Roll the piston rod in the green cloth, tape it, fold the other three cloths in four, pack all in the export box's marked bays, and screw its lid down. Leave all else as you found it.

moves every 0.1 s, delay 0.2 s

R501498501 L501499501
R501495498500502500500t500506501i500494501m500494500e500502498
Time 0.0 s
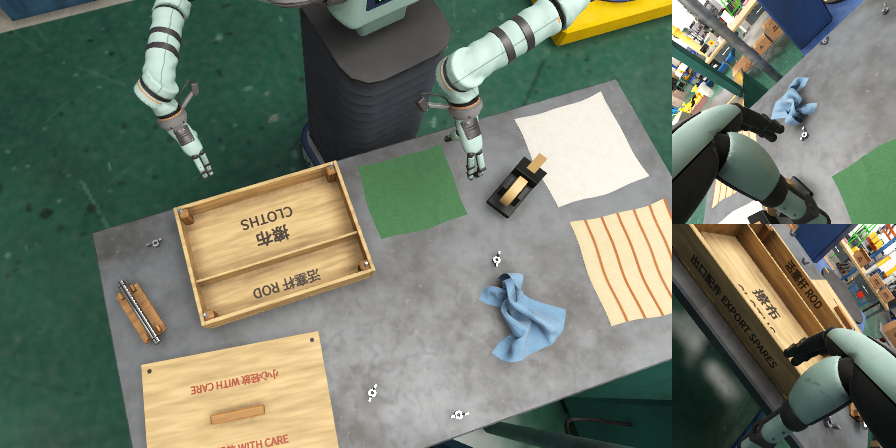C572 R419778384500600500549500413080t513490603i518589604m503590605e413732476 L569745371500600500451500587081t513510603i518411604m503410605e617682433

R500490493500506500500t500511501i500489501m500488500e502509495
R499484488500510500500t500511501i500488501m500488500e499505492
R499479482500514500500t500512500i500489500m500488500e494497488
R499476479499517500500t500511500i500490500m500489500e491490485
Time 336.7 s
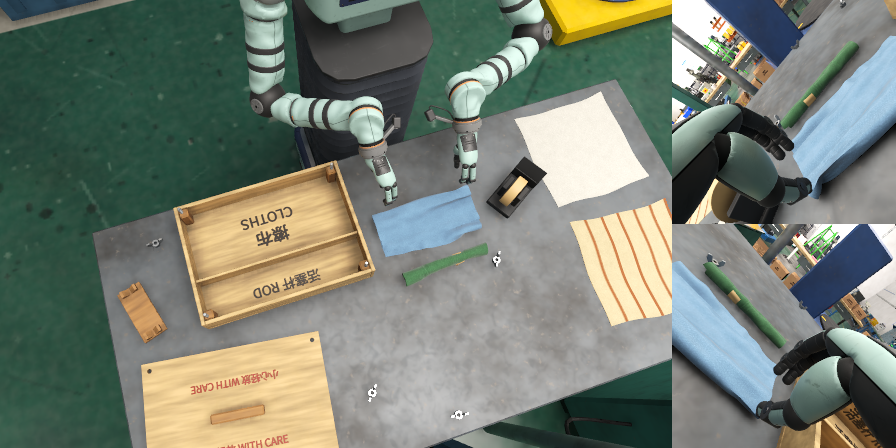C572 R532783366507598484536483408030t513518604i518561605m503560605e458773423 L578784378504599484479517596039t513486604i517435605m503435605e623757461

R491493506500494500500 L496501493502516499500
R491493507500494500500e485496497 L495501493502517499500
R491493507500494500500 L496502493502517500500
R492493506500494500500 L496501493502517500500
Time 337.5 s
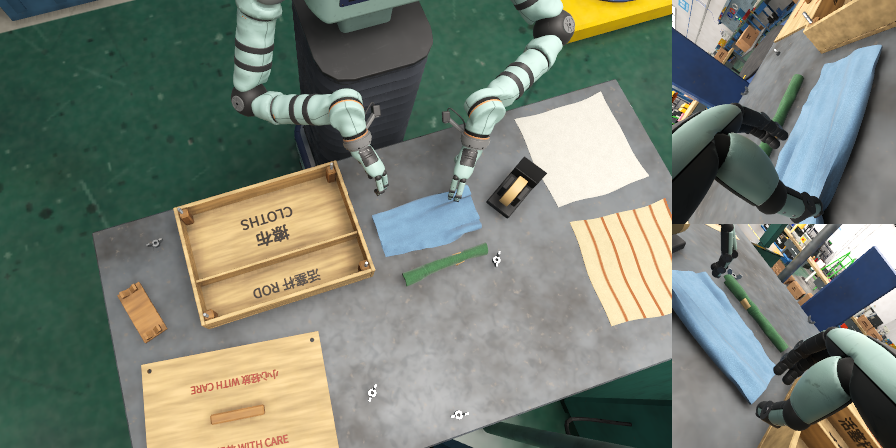C572 R524778370509598485551482416030t513518604i518561605m503560605e447770423 L575786372498599489529511595065t513499604i518422605m503422605e631744455

R491493506500494500500 L496502493502517500500
R492493506500495500500 L496502493502517500500
R493494505500495500500 L496502493502516500500
R494494505500495500500 L495502493502516499500
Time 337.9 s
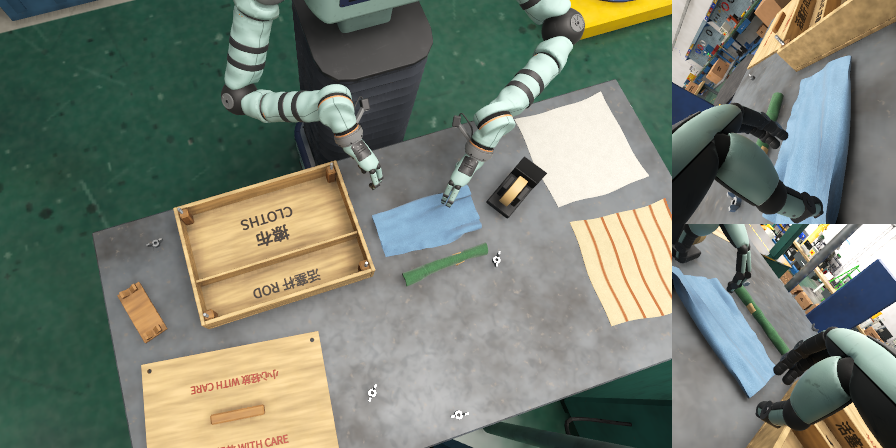C572 R521775373510598486558482421030t513518604i518561605m503560605e441769422 L573788368496600492552509585065t513499604i518422605m503422605e632737449

R494495504500496501500 L495502493501517499500
R495496504500497500500 L495503493501517499500
R497497503 L494504493501517499500
L493505494501517499500
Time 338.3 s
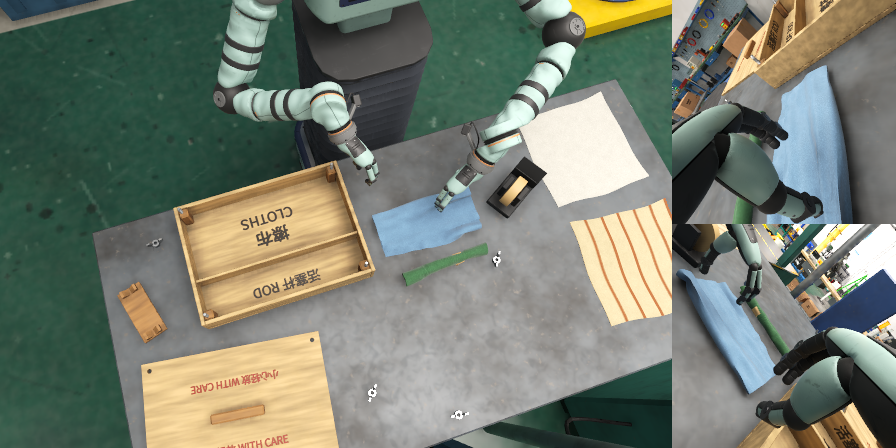C572 R518774374511598486563483424030t513518604i518561605m503560605e437767422 L571790365496600496571506570065t513499604i518422605m503422605e629734443

R499498501 L493505493500517499500
L493505493500517499500
L492506493500516499500
L492505494500515499500
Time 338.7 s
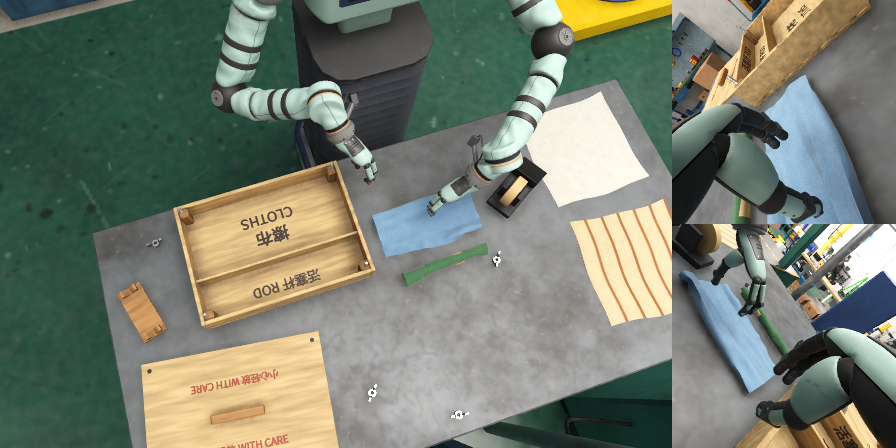C572 R518773374511598487563482424030t513518604i518561605m503560605e436767422 L568793361496600498587504549065t513499604i518422605m503422605e621736437

L494503496500512499500
L497501498500508499500
L499502500500504499500
L500504501
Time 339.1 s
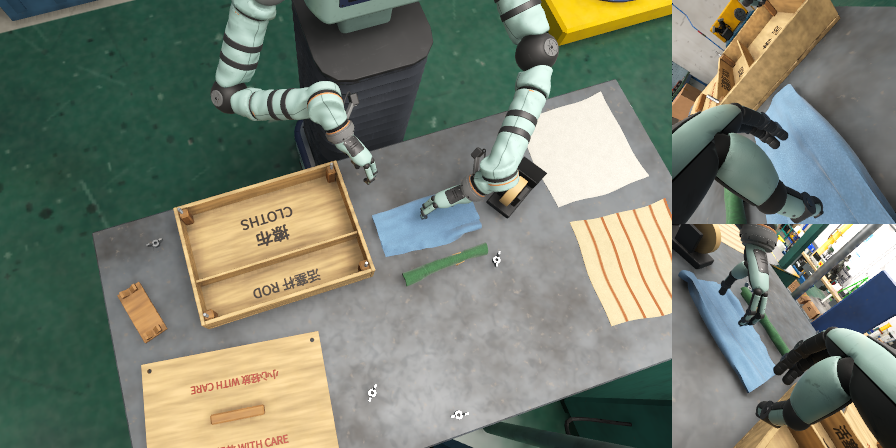C572 R518773374511598487563482424030t513518604i518561605m503560605e436767422 L566795359497600499595503532065t513499604i518422605m503422605e613737432

L500506501
L500507501
L500509501
L500509501
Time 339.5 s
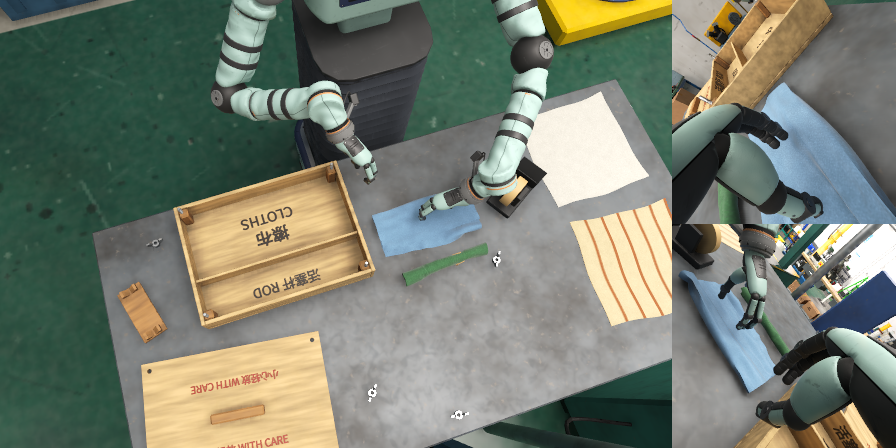C572 R518773374511598487563482424030t513518604i518561605m503560605e436767422 L566798359497600499595503531065t513499604i518422605m503422605e611738431

L500509502
L500508502
L500505501
L500502501
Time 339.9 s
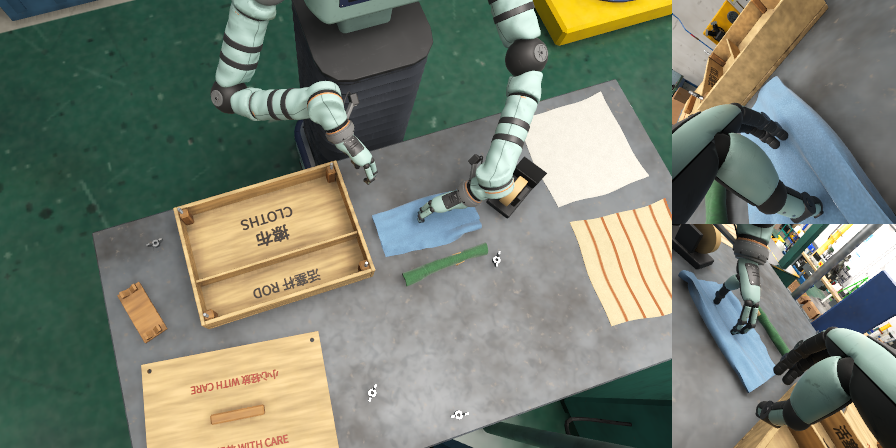C572 R518773374511598487563482424030t513518604i518561605m503560605e436767422 L566803359497600499595503531065t513499604i518422605m503422605e609740432

L500501501
hold
hold
L501500501t500499501
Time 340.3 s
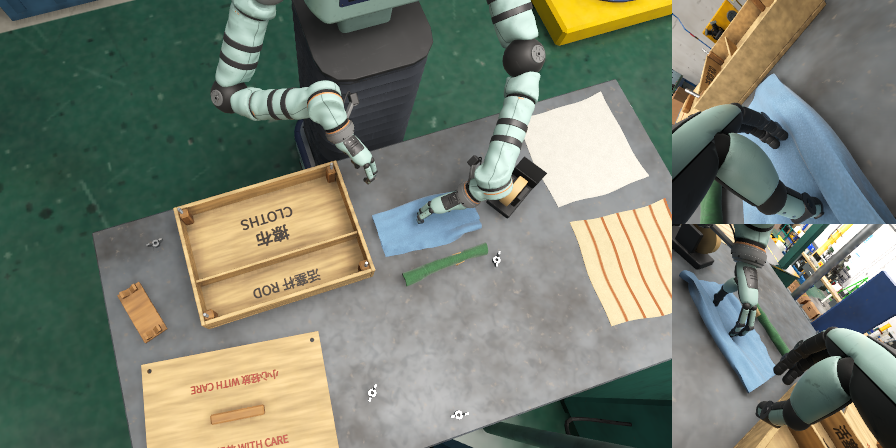C572 R518773375511598487563482424030t513518604i518561605m503560605e436767422 L566803359498600499595503531066t513500604i518422605m503422605e608740431

hold
R501499501
hold
R501499501
hold
Lt500498500i500502500m500501500
Lt500493501i500505501m500503500
Lt500491501i500506501m500504500
Lt500490500i500506500
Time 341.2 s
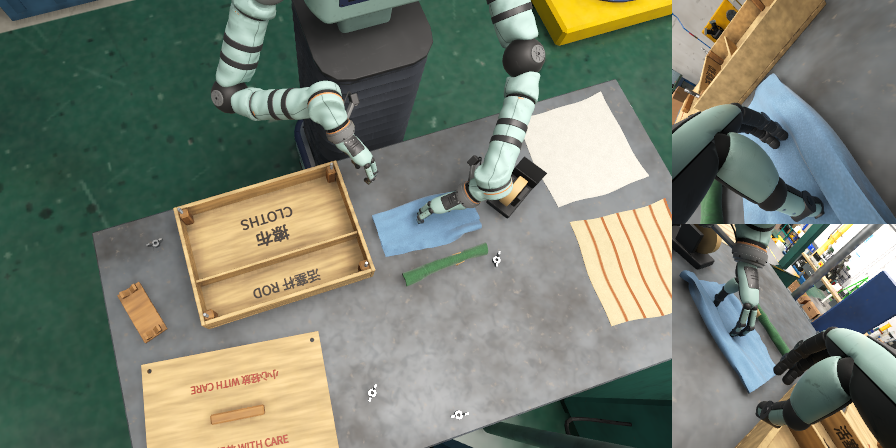C572 R518774375511598487563482424030t513518604i518561605m503560605e437767422 L566803359498600499595502531065t513500605i518423605m503422605e608740431

hold
Lt500492500m500502500
Lt500492500i500504500m500504500
Lt500492500i500505500m500505500
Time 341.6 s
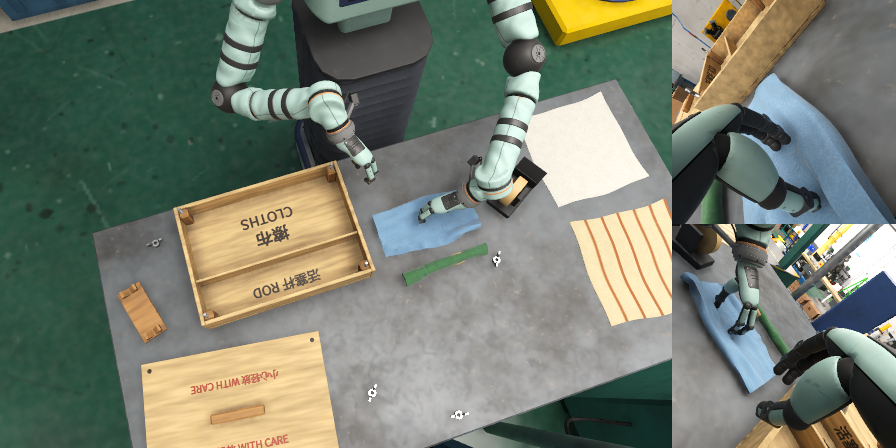C572 R518773375511598487563482424030t513518604i518561605m503560605e437767422 L566803359498600499595502531053t513494605i517429606m503426605e608740431

Lt501492499
Lt501491499i500504499m500505499
L500501501500500502500t501491499i500505499m500506499
Lt500491499i500506499m500506499
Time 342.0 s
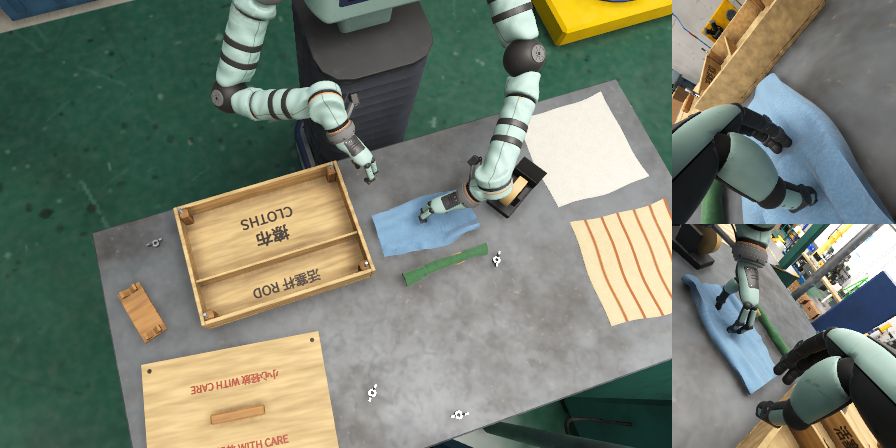C572 R518773375511598487563482424030t513518604i518561605m503560605e437767422 L566803359498600499595502531044t513488605i517434606m503430605e608740431

Lt500492499i500505500m500505500
Lt500493499i500505500m500505500
Lt501494499i500504499m500504500
Lt501495500i500505500m500504500
